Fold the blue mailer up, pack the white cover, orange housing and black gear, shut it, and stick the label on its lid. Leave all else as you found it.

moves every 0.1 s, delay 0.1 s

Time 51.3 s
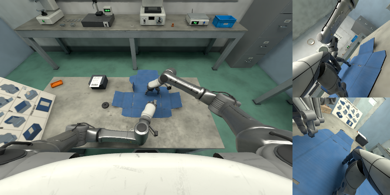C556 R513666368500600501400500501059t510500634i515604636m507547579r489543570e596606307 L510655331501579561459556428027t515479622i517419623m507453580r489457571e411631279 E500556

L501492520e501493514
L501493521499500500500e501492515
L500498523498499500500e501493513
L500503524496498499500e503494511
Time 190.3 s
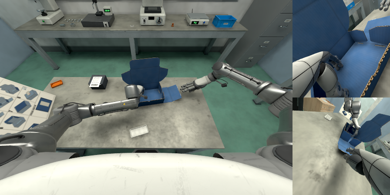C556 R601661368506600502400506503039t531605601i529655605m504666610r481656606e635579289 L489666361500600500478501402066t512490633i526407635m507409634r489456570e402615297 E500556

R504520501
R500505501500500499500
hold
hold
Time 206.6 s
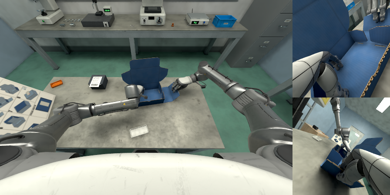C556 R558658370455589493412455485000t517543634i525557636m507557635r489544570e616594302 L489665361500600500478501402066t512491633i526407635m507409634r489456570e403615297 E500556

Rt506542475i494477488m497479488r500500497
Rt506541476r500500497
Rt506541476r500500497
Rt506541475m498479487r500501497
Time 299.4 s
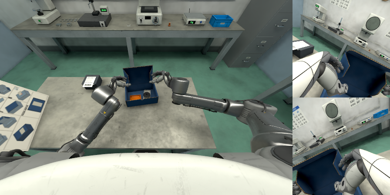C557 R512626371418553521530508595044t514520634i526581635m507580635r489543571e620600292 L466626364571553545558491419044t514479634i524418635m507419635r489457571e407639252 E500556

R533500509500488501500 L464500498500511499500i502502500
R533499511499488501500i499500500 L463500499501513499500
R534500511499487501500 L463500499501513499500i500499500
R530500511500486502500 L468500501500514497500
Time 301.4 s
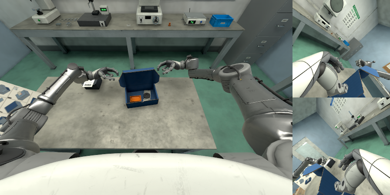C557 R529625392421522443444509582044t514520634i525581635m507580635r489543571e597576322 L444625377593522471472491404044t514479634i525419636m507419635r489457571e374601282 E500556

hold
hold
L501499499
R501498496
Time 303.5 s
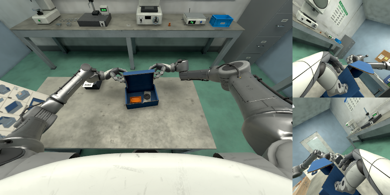C557 R511625380429528436432496573043t514521634i525580635m507580635r489543572e595575323 L465625372588528463460503408043t514479634i525420636m506420635r489457571e380605285 E500556

R502499493504501501500 L502499493505500500500
R504500484511501502500 L503500485512501502500
R504500478516501503500t500502501 L504500480516501503500
R504500478517501503500 L504501479518501503500
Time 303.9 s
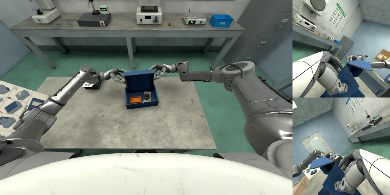C557 R512626377428531438433490573043t514521634i525580635m507580635r489543572e599574321 L465626369588532464459510409043t514479635i525420636m506420635r489457571e379606282 E500556

R504502480517501503500 L503503481518500502500t500498499
R503505483518500503500 L503505483518500502500
R502506484518500503500 L503507484518500502500i501502499
R502507484518500503500t500502499i500498500 L504508484517500502500
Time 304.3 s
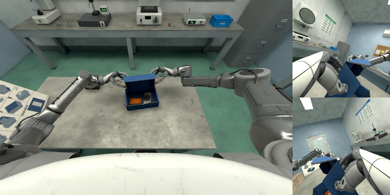C557 R513627370426544449434468568043t514521635i525581635m507580635r489543572e610577315 L466627363586545475458532415043t514479634i525419636m506420635r489457571e378611274 E500556

R502509484518500503500 L504509485517500503500
R502510485518500503500 L503510485518501503500e506513485
R502511486518500503500 L503512487518501502500i499503500
R502512487517499503500i500497500 L503513488517500502500
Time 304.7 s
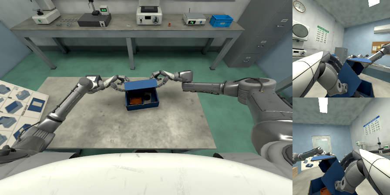C557 R514631364424553463436448557042t514522634i526581636m507580635r489543572e615583308 L467632357584553488456552427043t514478634i527419635m506420635r489457571e379617266 E500556

R501513488517499503500 L502513489517500503500i499504500
R501514489518500504500 L502514489518500503500
R501512492514500503500 L502511492514500502500
R500506496
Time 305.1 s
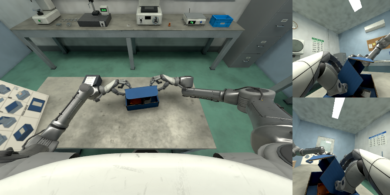C557 R515637360421558478439432541041t514522634i526580636m507580635r489543572e617592302 L467637353581558503454567442042t514478634i526420635m506420635r489457571e383624258 E500556

hold
R499500500500500500500t500501500i500498499
Rt500501500
R508492498t499497500i500501499m500504500 L500499499502502503500
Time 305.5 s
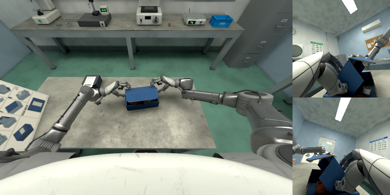C557 R515639360421558481439430537041t514522634i526580636m507580635r489543572e617593301 L468639353581558506453570446042t514478634i526421635m506420635r489457571e385625256 E500556

R525479498500502500500t499492500i499506500m500507500 L500497500503504510500
R529473497499506498500t498490499i500509500m500508500 L500495500504506514500t500499500i499502500
R520477493498512496500t499493500i500507501 L499494500504507516500
R509482490498516495500t500498500 L499494500504507516500
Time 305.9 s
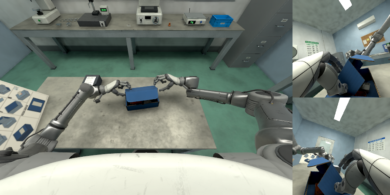C557 R523632359421559484440431540053t513516634i525585635m507586635r489543572e625588296 L467638353574567504442566451043t514479634i525420635m506420635r489457571e381621260 E500556

R503484490498517494500 L499494500504506516500i500503500e486477522
R501486491498517494500 L499494500504506515500e488477521
R500486490499517494500 L500494500504506515500t500501500
R500486490499517494500 L500494500504506516500i501504499
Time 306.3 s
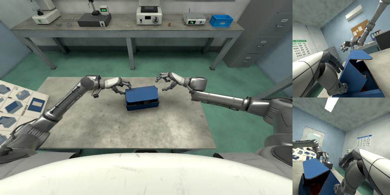C557 R525625357425566500446438556058t513513634i526588636m507588635r489543572e635587284 L466636353556583502424553461042t514478634i525419636m506420635r489457571e374611269 E500556

R501487490498517495500 L500494500504507516500i501504499
R501487491498517495500 L501494500504507516500
R500486491498518494500 L501494500504507515500
R496486491498517492500 L501495500503505512500
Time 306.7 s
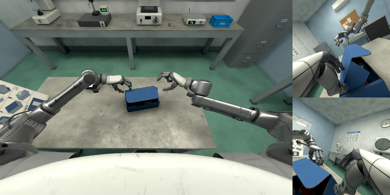C557 R526620353433573516457444571058t513514634i526588636m507588635r489543572e637594272 L465635354536593502411535472041t514478634i526422635m506420635r489457571e372603278 E500556

R491487491497515491500 L500497499502502506500i500501500
R481489491496512489500
R470492491494507486500 Li500499500
R463495491492503484500
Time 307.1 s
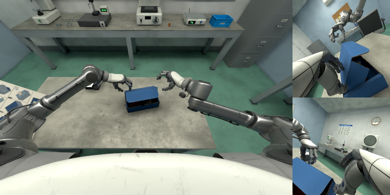C557 R523615350448582526467453582058t513514634i526588636m507588635r489543572e633599274 L465634354525597504406526477041t514479634i526422635m506420635r489457571e372600282 E500556

R461495491491502483500
R462495491492502483500 Li500499500
R462495490492502483500
R462495491491502483500
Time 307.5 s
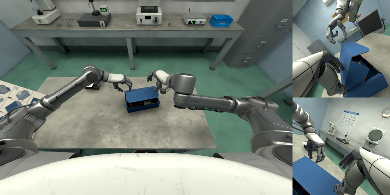C557 R508614346470594517462472588058t513514634i526588636m507588635r489543572e617596298 L465634354525597504406526477042t514479634i526421635m506420635r489457571e373600281 E500556

R462495491491502483500 Li500499501
R467505492493501485500
R477522494495501489500e463499516
R488530496497501494500e482507503 L505498507500499503500i500499500
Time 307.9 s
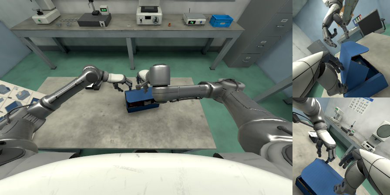C557 R493615342494600505460492591058t513514634i526588636m507588635r489543572e592591318 L465634354526597504406526477042t514479634i525420636m506420635r489457571e373600281 E500556

R497525497499500498500 L511496522499498509500
R502515499 L520500532498497510500
R503507500 L530507535498496508500i500501500
L535513533499494506500
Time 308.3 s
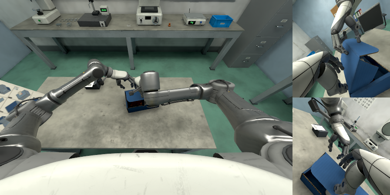C557 R490625341499600503460497592059t513514634i526588636m507588635r489543572e588594318 L469634362517599503405517474043t514479634i525419636m506420635r489457571e379598291 E500556

L536515532499494505500
L530518525500495503500
Ri500499499 L518522514501496502500
L508525506
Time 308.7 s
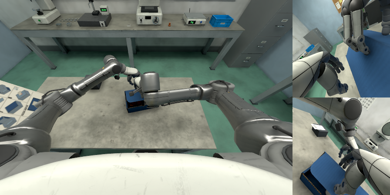C557 R490626341499600503460497592059t512513634i526589636m507588635r489543572e587595317 L482641375509600500406509467042t514479634i525421636m507420635r489457571e395601304 E500556

L502526501
L501520499
hold
L501502498
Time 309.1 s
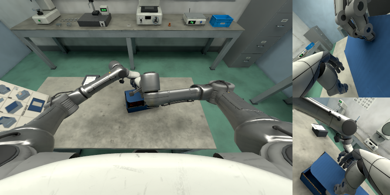C557 R490626341499600503460497592059t512513634i526589635m507588635r489543572e588595317 L484652377509600501407508465042t514479634i525421636m507420635r489457571e400605303 E500556

hold
Ri499499501 L500499499
Ri499498501
hold
R500500500
L500499499
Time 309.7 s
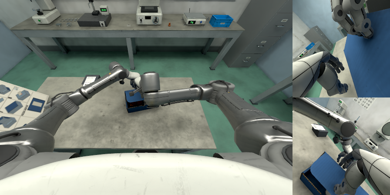C557 R490626341499600503460497592059t512513634i525588636m507588635r489543572e588595317 L484652377509600502407509465042t514479634i525421636m507420635r489457571e400605303 E500556

R501500500i500499500
Rt500502500
Ri501499500
R501499499499499500500 L500499499
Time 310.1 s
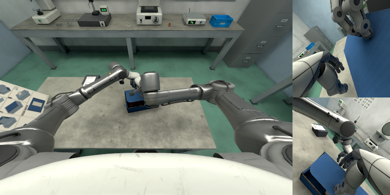C557 R490626342499600503460497592059t512513634i525588636m507588635r489543572e588595317 L484652378509600502407509465042t514479634i525421636m507420635r489457571e399605303 E500556

R501495498496496499500 L499498496500498500500
R501492496494493499500 L498498492500496500500
R501497496502495500500 L497499489500496500500
R501505497511498502500i500499499 L497499489500496500500
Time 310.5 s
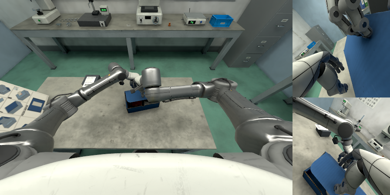C557 R490624341500600498454502589058t513514634i526588636m507588635r489543572e589592318 L483652375509600502408509461042t514479634i525421636m507420635r489457571e398606301 E500556

R501510497516500504500t500499500 L498499493500497500500
R501511497517500504500
R501513498515500504500i500501500
R500514498513500503500
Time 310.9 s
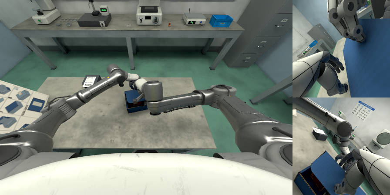C557 R490628341495598520454480587058t513514634i526587635m507588635r489543572e591598314 L482652374509600502410509458042t514479634i525421636m507420635r489457571e396608299 E500556

R500515498511500503500
R500515499510500502500e505512489
R500515499509500502500e505510490
R500515499509500502500
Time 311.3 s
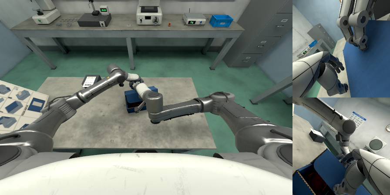C557 R490633342492593535455465582059t512513634i526588635m507588635r489543572e593605308 L482652374509600502410509458042t514479634i525421636m507420635r489457571e396608299 E500556

R500516497507499502500
R501515495505499501500t500502500
R501515495500500500500i499498501
R500514497496500500500
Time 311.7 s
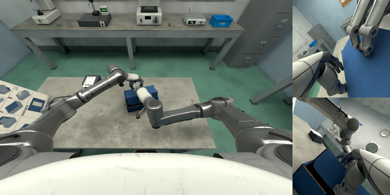C557 R490639341490590543456457579061t512512634i526590635m507588635r489543572e594610304 L482652374509600502410509458042t514479634i525421636m507420635r489457571e396608299 E500556

R500509499i500497501m500499500
Rt501509500i500495500m500497500r500500498
Rt500509500r500500497
Rt500509500r500500497
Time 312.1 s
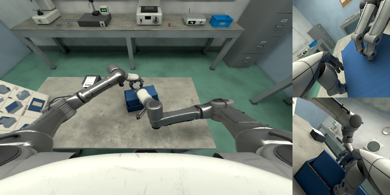C557 R490642341490591540456460580060t512512634i525590636m507588635r489543571e594611302 L482652374509600502409509458042t514479634i525421636m507420635r489457571e396608299 E500556

Rt500507500m500497500r500501497
Rt500506499
Rt500505499r500501498 L500500499
Rt499505499r500500498 L500501499
Rt499504500i500497500m500498500r500500497
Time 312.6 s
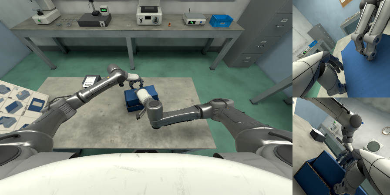C557 R490642341490591540456460580058t513514634i525589636m507587635r489544567e594611302 L482652374509600502409509458042t514479634i525421636m507420635r489457571e396608299 E500556

Rt499503500i500498500m500499500
Rt499502500 Lt500499500
Rt499501500i501499500m500500499r500500501
R501500500496500498500t499500500r500500502
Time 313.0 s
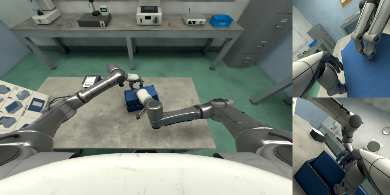C557 R490642341490591540456460580058t513514634i525590636m507587635r489544564e594611302 L482652374509600502409509458042t514479634i525421636m507420635r489457571e397608299 E500556

R501497501490499497500t499500500i500499500m500501500r500500503e499487513
R500496501486498497500t499504500i500497500m500499501
R500498501485498496500t500509499i499496500m500497500r500500501
R501500499485499496500t499508500i500496500r500500499
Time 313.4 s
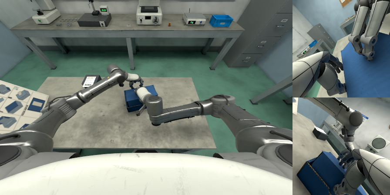C557 R490641341492596528453471584060t512512634i526590636m507588635r489544567e594607306 L482652374509600502409509458041t514478634i525421636m507420635r489457571e397608299 E500556

R501503498485499496500t499507499i500496499m500496499
R501506498484500496500t500506500i500495500e496485513
R501507498484500496500t500506499i500494500m500495500r500501498 Lt500501500
R501508499487500496500t500504499m500497500r500501497 L500491500
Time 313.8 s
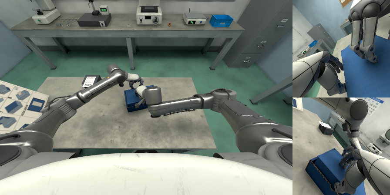C557 R490643339498600506451494587052t513518634i526588635m507585634r489544566e593601311 L482652374509600502409509458041t514478634i525421636m507420635r489457571e396608299 E500556

R501510499490500497500t499499500i500498500m500502501r500500498 L499477501500499500500
R500508499494500498500t499492501i500502500m500505501r500498507 L499466501500498500500
Ri500504500m500505501 L500462499500498500500
R501490497502500501500m500505500 L500470498
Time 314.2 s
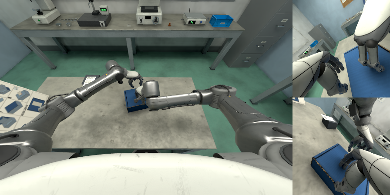C557 R491647339502600491451509587050t513519634i526586635m506584635r489544565e591598314 L482644374509600502410509457042t514479634i525421636m507420635r489457571e395605300 E500556

R501469496508500502500 L500485498
R501464497509500502500
R501480497505500501500i500499500
hold
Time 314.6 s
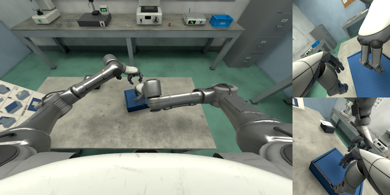C557 R491637338500600499451501587058t513514634i526589635m507589635r489543571e592597314 L482636374509600502411509456042t514479634i525421636m507420635r489457571e393602302 E500556

hold
R500499500
hold
R500498499
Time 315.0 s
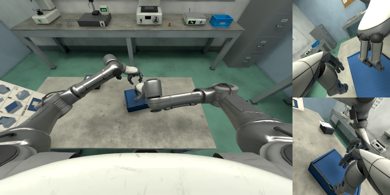C557 R491636338500600500451500587058t513514634i526588635m507589635r489543571e592596314 L482636374509600502411509456042t514479634i525421636m507420635r489457571e394602302 E500556

R500498499
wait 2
Li500499500
Lt499503501i499495501m500504498
Lt498513502i497484502m499519486
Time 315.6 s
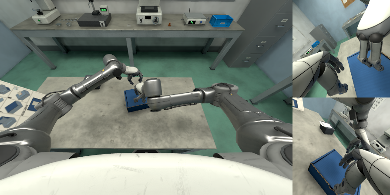C557 R491636338500600500451500587058t513514634i526588635m507589635r489543571e592596315 L482636374509600502410509456042t514479634i525420636m507420635r489457571e394602302 E500556

Lt496523501i495475501m499531465
Lt496526498i493474497m500526455
Lt497519497i493484496m501513462
hold
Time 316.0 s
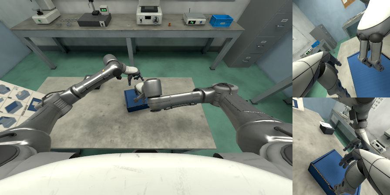C557 R491636338500600500451500587058t513514634i526588635m507589635r489543571e592596315 L482636374509600502411509456065t510504635i519394636m506452594r489457571e394602302 E500556

Li498495498m501500492
hold
R502499502500499500500t500502500i500498500m500499500e503495502 L500499497501498500500t500496501i500499500
R511498515500497500500t501505500i500495500m500495500e514487502 L495496486503493498500t501493501i500502500
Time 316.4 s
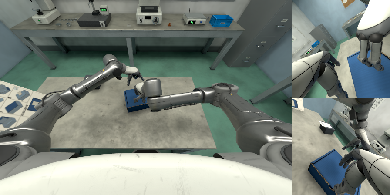C557 R491636338500600500451500587058t513514634i526588635m507589635r489543571e592596315 L482636374509600502411509456071t509510633i516392636m507453581r489457571e394602302 E500556

R521496529500495500500t501508500i500492500m500492500e524481500 L491494474506488496500t501490501i500506500
R526495535500495500500t502510500i500490500m500489500e528479498 L489493467507485495500t502490500i500509500
R526495536501494500500t502511500i500489500m500489500e525478498 L489493466507484495500t501491500i500510500
R526495537501494500500t502510500i500489500m500489500e522478499 L489494466507484495500t501491500i500510500
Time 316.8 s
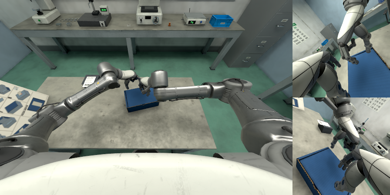C557 R498635349500600499446501584043t514521634i526580636m507581635r489543571e600589315 L478634365513599511419516444058t510500634i516399636m507453581r489457571e388609289 E500556

R527496537500494500500t502510500i500489500m500489500e519479499 L489494467507484495500t501491500i500510500
R527496537500495501500t502509500i500494500m500490500e516480499 L489494466507485495500t501491500i500510500
R524496534501495501500t501504500i500494500m500495500e512481500 L489493466507485495500t501491500i500510500
R515497520t501504500m500497500 L489494466507484495500t501491500i500510500
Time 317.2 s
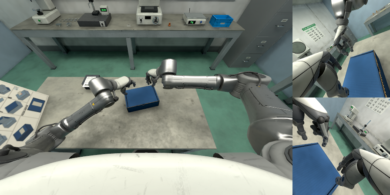C557 R510633367500600500438500578015t516535634i526567636m507566635r489543571e608580315 L473631350517595526438531428039t512488634i516413636m507453581r489457571e386622269 E500556

R506498506500499500500t501509497i499494498m500496498r500500499 L488494469507484495500t501491500i500511500
Rt500501500i500499500m500499500r500500501 L481494483507485494500t501493500i500506500
Rt500499500r500500501 L473496497506486492500t501493500i500505500
Rr500500501 L463499496505490490500t500492498i501512497m500500499r500500499
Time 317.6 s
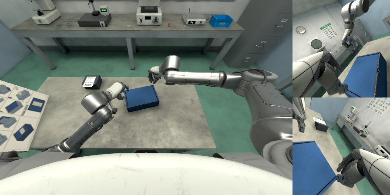C557 R513633371500600500436500577007t517540633i526563635m507563634r489543571e610576315 L466628342518590539459543420023t514478634i516424636m507453581r489457571e392632247 E500556

L454501490504495490500t500501500i500502500r499500500
L449502495504498490500t500499500r500500501
L449502505504498489500m500500501r500500501
L450503512504498489500i500498500
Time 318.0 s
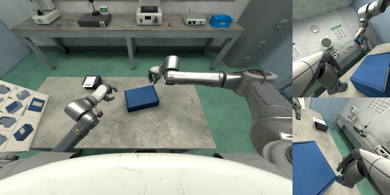C556 R513633371500600500436500577011t516537634i526564636m507564635r489543572e610577315 L447629341529584546473553420019t514475634i516427636m507453580r489457572e384627227 E500556

L450503514504499489500
L450502514503499489500
L450501513503498489500
L450501513504498489500
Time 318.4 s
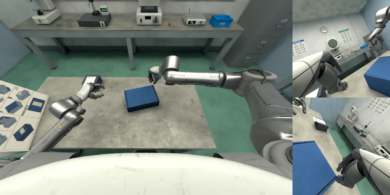C557 R513633371500600500436500577011t516537634i526564636m507564635r489543572e610577315 L425629347542576550483560422018t515473634i517426636m507453581r489457572e371615220 E500556

L451502513504498489500
L452502513503498490500
L452502513503499490500
L451502514503499489500
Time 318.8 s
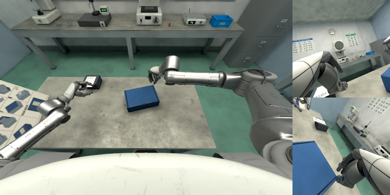C557 R513633371500600500436500577011t516537634i526564636m507564635r489543572e611577315 L407630352551567554494565424018t515473634i517426636m507453581r489457572e359600223 E500556

L451501514503498489500
R501499499 L451501513503498489500
L453504513504499490500
L460515514506499492500
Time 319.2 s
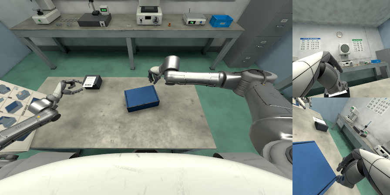C557 R513633371500600500436500577011t516537634i526564636m507564635r489543572e611577315 L383631359562553558508569428018t515473634i517426636m507453581r489457572e352585234 E500556

L470527514507499493500
L485539512509499496500
L498543509509499499500
L505529505
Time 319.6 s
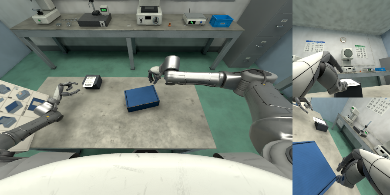C557 R513633371500600500436500577011t516537634i526564636m507564635r489543572e611576315 L372644365566540564515576437018t515473634i517426636m507453581r489457572e357594247 E500556

L505510501502500501500
hold
hold
hold
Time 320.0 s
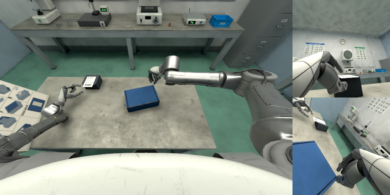C557 R513633371500600500436500577011t516537634i526564636m507564635r489543572e611576315 L372649366566539565514578439018t515473634i517426636m507453581r489457572e362602252 E500556

hold
R501500499 L501498500
L502498500
hold
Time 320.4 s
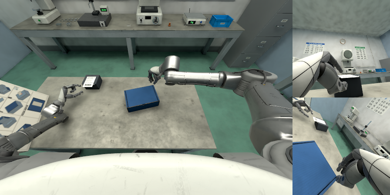C557 R513633371500600500436500577011t516537634i526564636m507564635r489543572e611576315 L372649366565539565514578439018t515473634i517426636m507453581r489457572e362602252 E500556

hold
L501498499
hold
L507499505
L517500515500500499500
L522500520
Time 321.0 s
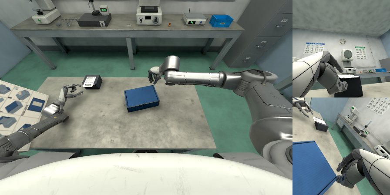C557 R513633371500600500436500577011t516537634i526564636m507564635r489543572e611577315 L373649367565539565514578439018t515473634i517426636m507453581r489457572e363602252 E500556

L519499517499499500500
L512499510
R501499498
L501498499
